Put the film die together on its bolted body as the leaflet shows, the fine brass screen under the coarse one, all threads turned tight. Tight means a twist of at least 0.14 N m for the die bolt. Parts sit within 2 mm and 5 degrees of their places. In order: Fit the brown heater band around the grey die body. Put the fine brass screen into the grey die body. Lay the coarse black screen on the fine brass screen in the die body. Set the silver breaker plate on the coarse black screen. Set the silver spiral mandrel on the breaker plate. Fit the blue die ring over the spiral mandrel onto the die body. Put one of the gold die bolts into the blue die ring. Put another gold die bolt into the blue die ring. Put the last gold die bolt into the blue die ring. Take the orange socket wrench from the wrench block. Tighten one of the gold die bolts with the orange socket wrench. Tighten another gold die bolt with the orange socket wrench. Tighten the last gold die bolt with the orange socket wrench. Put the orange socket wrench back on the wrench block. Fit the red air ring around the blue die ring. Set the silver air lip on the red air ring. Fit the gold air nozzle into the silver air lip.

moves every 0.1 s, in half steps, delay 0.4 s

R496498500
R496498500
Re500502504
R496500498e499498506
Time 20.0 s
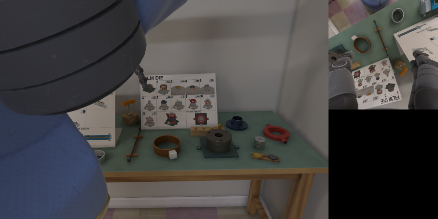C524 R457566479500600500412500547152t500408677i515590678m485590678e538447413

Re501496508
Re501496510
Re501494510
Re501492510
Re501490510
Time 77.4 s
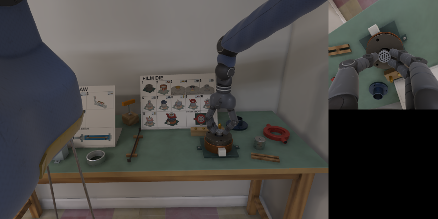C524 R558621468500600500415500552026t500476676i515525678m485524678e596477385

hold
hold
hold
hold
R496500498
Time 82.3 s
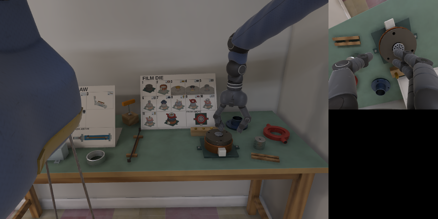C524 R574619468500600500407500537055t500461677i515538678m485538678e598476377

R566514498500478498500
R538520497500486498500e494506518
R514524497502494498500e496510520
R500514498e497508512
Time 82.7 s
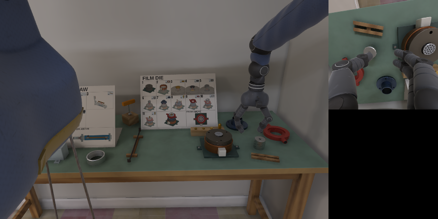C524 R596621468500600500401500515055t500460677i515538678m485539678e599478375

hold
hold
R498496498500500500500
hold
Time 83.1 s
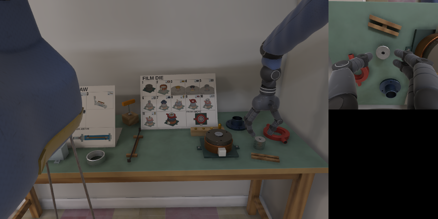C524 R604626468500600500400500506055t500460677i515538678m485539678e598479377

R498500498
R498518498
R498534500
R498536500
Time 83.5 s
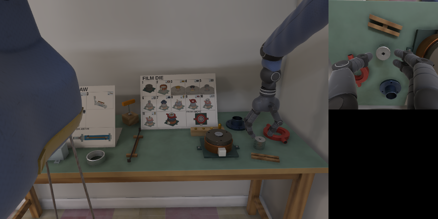C524 R604626468500600500400500506055t500460677i515538678m485539678e598478377

R498530500
R498514498
hold
hold
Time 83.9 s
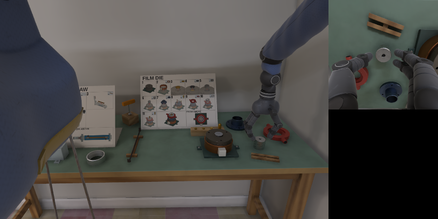C524 R604632468500600500400500506055t500460677i515538678m485539678e597481380

hold
Rt500504500i500496500m500496500
Rt500505500i500495500m500495500
Rt500505500i500495500
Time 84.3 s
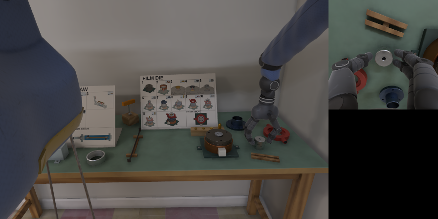C524 R604635468500600500400500506055t500460677i515538678m485539678e597482380

Rt500505500i500495500m500495500
Rt500505500i500495500m500495500
Rt500505500i500495500
Rt500500499i500495500m500500501
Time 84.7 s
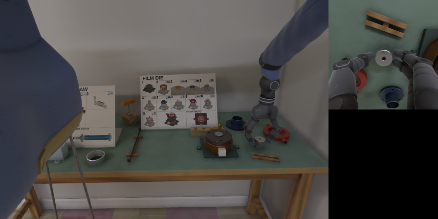C524 R604635468500600500400500506048t500464677i515535678m485535678e597482380

Rt500504499i500498500m500498500
Rt500510497i500494498m500493498
Rt500515496i500491497m500490497
Rt500513496
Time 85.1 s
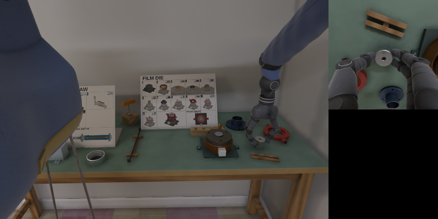C524 R604635468500600500400500506040t500468677i515530678m485531678e597482380

hold
Ri500491498
Rt500513497
Ri500490497m500491498
R496492500t500513496
R496474500m500490498
R492450499t500514496i500489497
R476428498t500515495m500489497
R458414498
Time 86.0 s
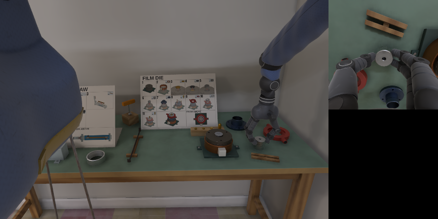C524 R604635468500600500400500506038t500469676i515530678m485531678e597482380

R436418500e505472492
R415436503e500476502
R405454504e499490512
R400468501e497494516
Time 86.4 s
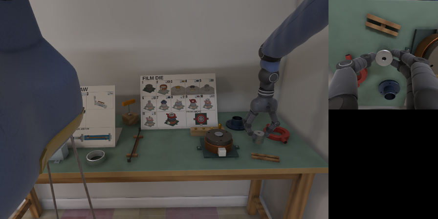C524 R599623468500600501400500506038t500470676i515530678m485530678e599478374

R398478501
R400484501
R409488502
R426492500
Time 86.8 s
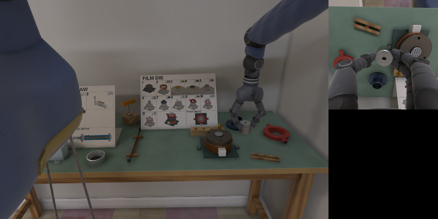C524 R580613468501600501400501506038t500470676i515530678m485530678e599474374

R450502500
R470510499e494504522
R484506497
hold
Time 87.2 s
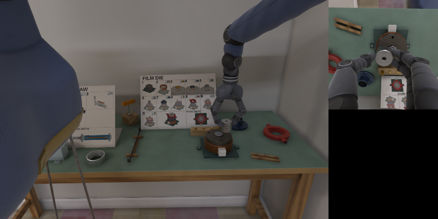C524 R561611469501600500400501506038t500470676i515530678m485530678e598474380

hold
hold
R498494500
R498498500
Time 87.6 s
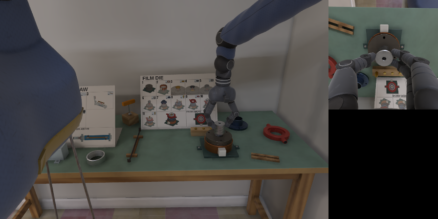C524 R557614468500600500400500506038t500470676i515530678m485530678e597475382

R498502500
R498502500t500514496i500488496
R498502498
R496502498
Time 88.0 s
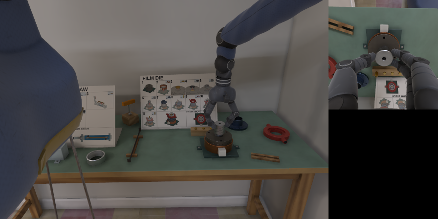C524 R557614469500600500400500506038t500470676i515530678m485530678e597475382

R496502498
R498502498
R498502498
R498504498
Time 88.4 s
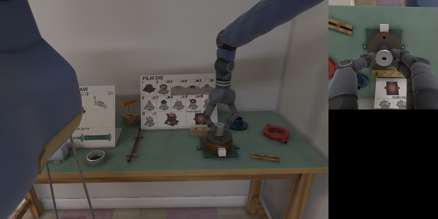C524 R557616469500600500400500506038t500470676i515529678m485530678e597476383

R498504498
R498492498
hold
hold
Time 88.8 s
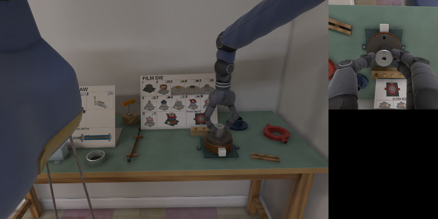C524 R557617469500600500400500506037t500470676i515529678m485530678e596476383

hold
hold
hold
R498498498t500510497i500492498m500494498
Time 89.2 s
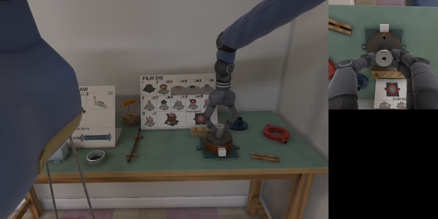C524 R557617469500600500400500506038t500469676i515529678m485530678e597476383

Rt500502500i500498500m500498500
Rt500499500i500501500m500501500
Rt500497500i500502500m500502500
Rt500496500i500503500m500503500
Rt500494500i500505500m500505500
Ri500506500m500506500
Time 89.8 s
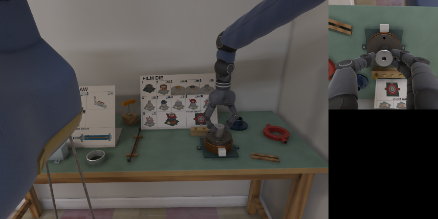C524 R557617469500600500400500506040t500468677i515531678m485531678e597476383

Rt500496500i500504500m500504500
hold
R496496500
R496490500
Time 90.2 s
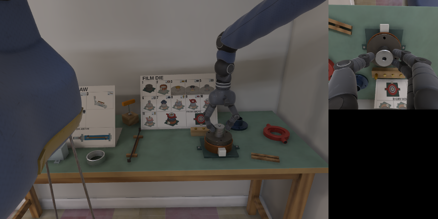C524 R557618469500600500400500506050t500463677i515535678m485536678e596476383

R498474498
R498462498
R496460498
R496468498
hold
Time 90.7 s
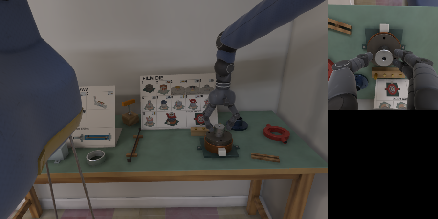C524 R557617469500600500400500506054t500461677i515537678m485538678e596476383

R498494500
hold
hold
R511490515t500494500i500506500m500506500
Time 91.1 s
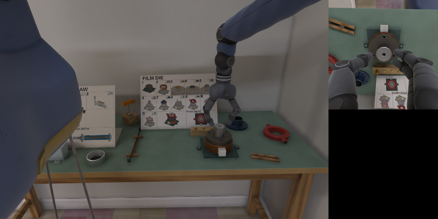C524 R557609469500600501400500506054t500461677i515537678m485538678e597474381

R525484536t500492500i500508500m500508500
R539486558e489492539
R550490573e481494553
R555492583i500502500e479498560
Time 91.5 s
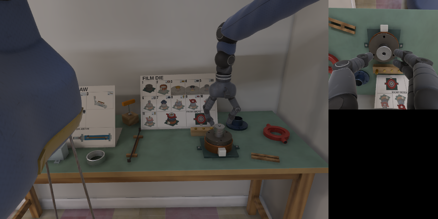C524 R557609469500600500400500506054t500461677i515537678m485538678e597474381

R559494585e472504566
R561494586e472502570
R559496583
R559504583
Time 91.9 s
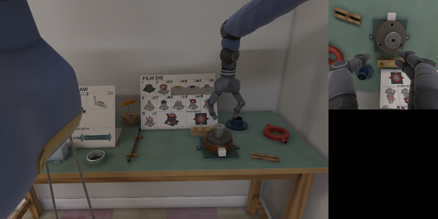C524 R567607483499600500400499506069t500454677i515545678m485545678e593472392

R557514581
R556530577
R548546568
R534556549
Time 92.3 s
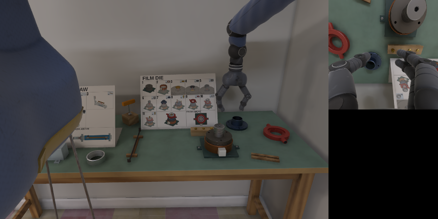C524 R580607503499600499400499506069t500453677i515545678m485545678e586473407

R518560528
R507552509e471544536
R502538498e480532524
R496516498
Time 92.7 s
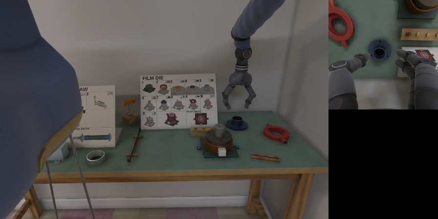C524 R592616519499600499400499506069t500453677i515545678m485545678e576482423

R496502496
hold
hold
R498514498
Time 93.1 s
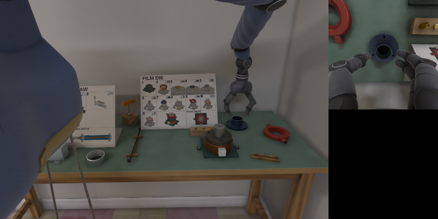C524 R594627522499600500400499506069t500453677i515545678m485545678e572487427

R498530498
R496538496
R496536496
R498528498
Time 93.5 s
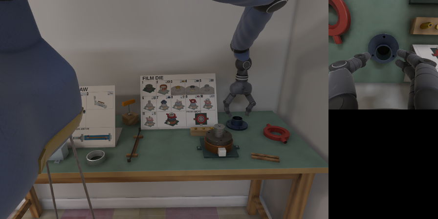C524 R594627522500600500400500506069t500453677i515545678m485545678e572488427

R496518498
R496506498
hold
hold
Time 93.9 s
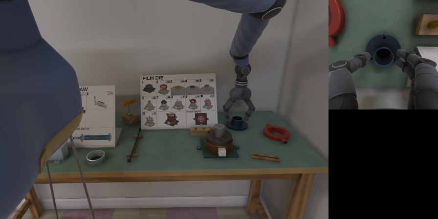C524 R594635522500600500400500506069t500453677i515545678m485545678e570492428

hold
Rt500505500i500495500m500495500
hold
Rt500505500i500495500m500495500
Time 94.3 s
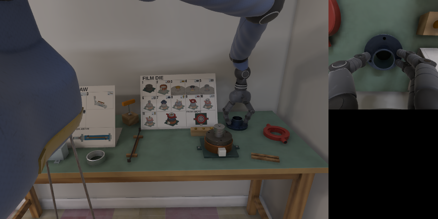C524 R594638522500600500400500506069t500453677i515545678m485545678e569495429

Rt500505500i500495500m500495500
Rt500505500i500495500m500495500
Rt500505500i500495500m500495500
Rt500500499i500495500m500495500
Rt500504499i500497499m500497499
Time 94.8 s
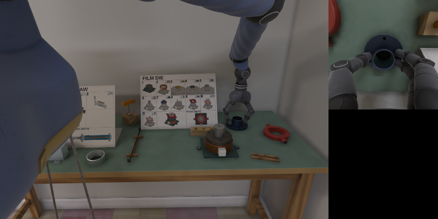C524 R594638522500600500400500506060t500458677i515541678m485541678e569495429

Rt500514497i500490498m500491498
Rt500524494i500484496m500485496
Rt500526492i500481495m500482495
Rt500526492i500480495m500481495
hold
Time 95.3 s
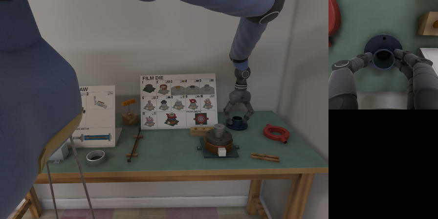C524 R594638522500600500400500506054t500460676i515537678m485536678e569495429

hold
R496472496
R495446494
R491416491
R483394482500498500500e524438476
R475392464
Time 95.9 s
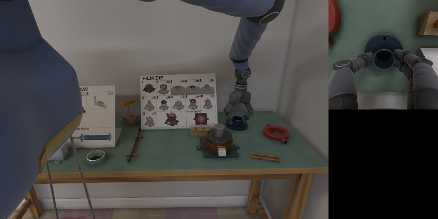C524 R594638522500600500400500506050t500463676i515537678m485536678e570494428

R464402451
R453424438
R446440429
R441456421
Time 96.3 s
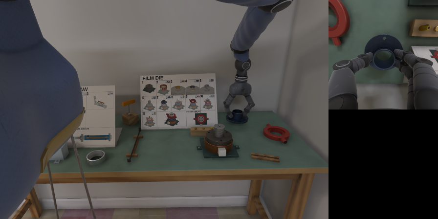C524 R592621519500600501400500505050t500463676i515537678m485536678e578480419

R437468418498498502500e531486440
R435478416e527488444
R435484414e525494444
R437486414e523502444
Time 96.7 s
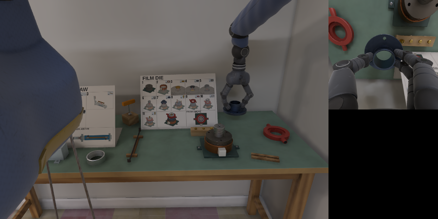C524 R582607505501600501400501505050t500463676i515537678m485536678e588473403

R437490414e521506446
R442492425e516506455
R451496438e511506467
R468502457e508504481
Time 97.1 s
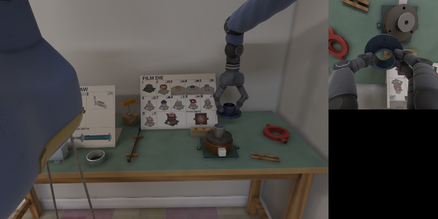C524 R569604486501600501400501504050t500463676i515537678m485536678e595471389

R480508474
R489504489500498500500
R494496495500498500500
hold
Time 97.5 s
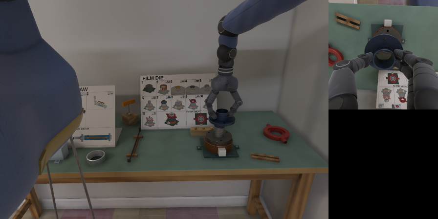C524 R558604471501600500400501504050t500463676i515537678m485536678e597472381

hold
hold
R498494498
R498500498
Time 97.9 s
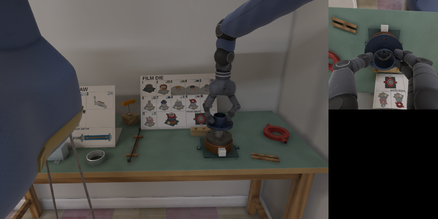C524 R557607469501600500400501503050t500463676i515537678m485536678e597473380

R498502498
R498502498
R498502496
R496502496
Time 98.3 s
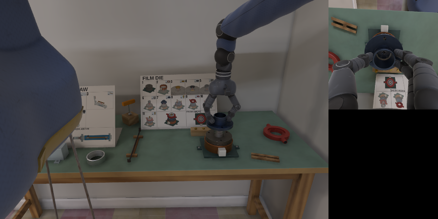C524 R557607469500600500400500503050t500463676i515537678m485536678e597473381

R496500498
R498500498
R498502498
R498502498
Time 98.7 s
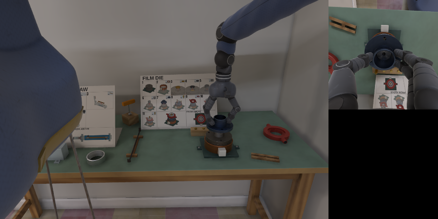C524 R557609469500600500400500503050t500463676i515537678m485536678e597474381

R498502498
R496502498
R496502498
R498500498
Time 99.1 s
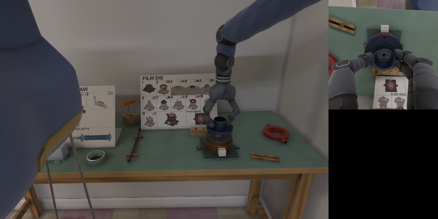C524 R557612469500600500400500503050t500463676i515537678m485536678e597475382

R498500498
R496500500
R496502500
R498502498
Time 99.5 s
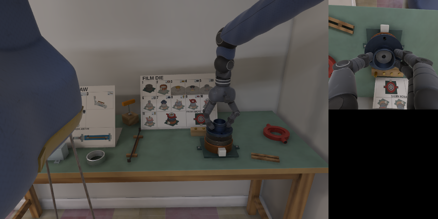C524 R557614469500600500400500503050t500463676i515537678m485536678e597476382

R498502498
R498500498
R498500498
R496502498
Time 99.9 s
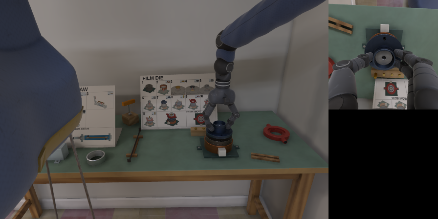C524 R557617469500600500400500503050t500463676i515537678m485536678e597477383

R496502498i500479495m500481496
R498500500e497498510
hold
R498492498
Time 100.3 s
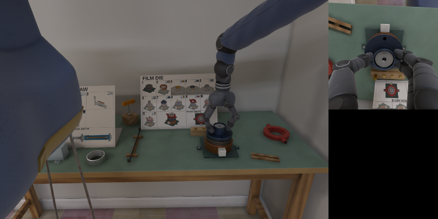C524 R557619469500600500400500503050t500463676i515537678m485536678e596478384

R498492498
hold
hold
hold
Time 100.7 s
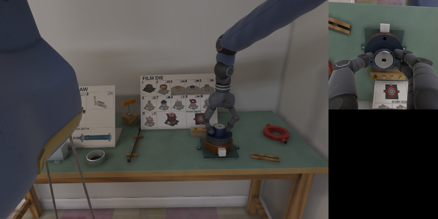C524 R557620469500600500400500503050t500463676i515537678m485536678e596477384

hold
R496492500
R496492502
hold
R498492500500502500500
hold
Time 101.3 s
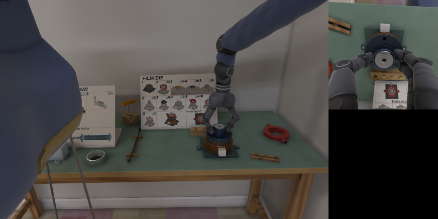C524 R557620469500600500400500503050t500463676i515537678m485535678e596477384

hold
R498492498500498498500
hold
hold
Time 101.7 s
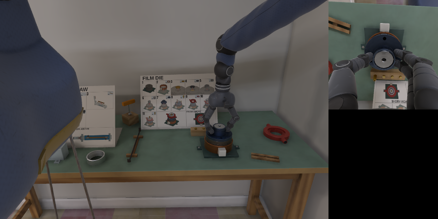C524 R557620469499600500400499504050t500463676i515537678m485536678e596477384

R498498496t500513497i500489498m500490498
Rt500501500i500499500m500499500
Rt500498500i500501500m500501500
R498498498t500498500i500503500m500503500
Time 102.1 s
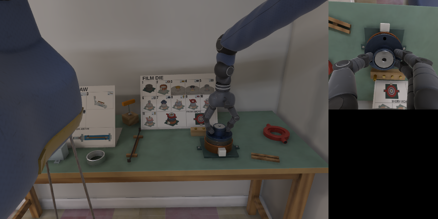C524 R557620469500600500400500503050t500463676i515537678m485536678e596477384

Rt500497500i500504500m500504500
Rt500495500i500506500m500506500
Rt500495500i500504500
R496496498500498500500
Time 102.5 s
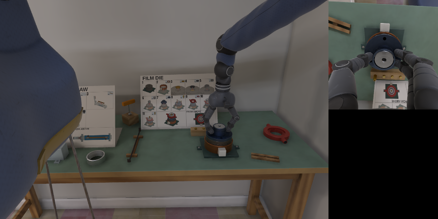C524 R557620469500600500400500503055t500461677i515539678m485538678e596477384

hold
hold
R498490498
R498476498
